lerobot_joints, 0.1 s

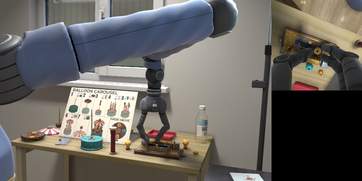R joints 114 46 -120 104 -73 12 34, 761 -320 75, 1 1 -100, -38 92 1, 22, tips 0 -23 177, 15 21 178, -15 22 178. Torso joints 454. Camera -418 -803 446, 89 43 -14, 43 -90 2
{"j1.pos": 113.5, "j2.pos": 45.7, "j3.pos": -119.9, "j4.pos": 104.4, "j5.pos": -73.1, "j6.pos": 12.4, "j7.pos": 34.0, "grip.pos": 14, "thumb_x.pos": 0.0, "thumb_y.pos": -23.0, "thumb_z.pos": 176.7, "index_x.pos": 15.2, "index_y.pos": 21.3, "index_z.pos": 178.0, "middle_x.pos": -15.2, "middle_y.pos": 21.7, "middle_z.pos": 178.3, "t1.pos": 453.7}

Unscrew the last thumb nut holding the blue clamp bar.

{"j1.pos": 112.1, "j2.pos": 46.1, "j3.pos": -117.9, "j4.pos": 104.3, "j5.pos": -74.9, "j6.pos": 11.5, "j7.pos": 56.8, "grip.pos": 15, "thumb_x.pos": 0.0, "thumb_y.pos": -23.4, "thumb_z.pos": 176.2, "index_x.pos": 15.2, "index_y.pos": 20.6, "index_z.pos": 177.9, "middle_x.pos": -15.2, "middle_y.pos": 21.5, "middle_z.pos": 178.4, "t1.pos": 454.1}
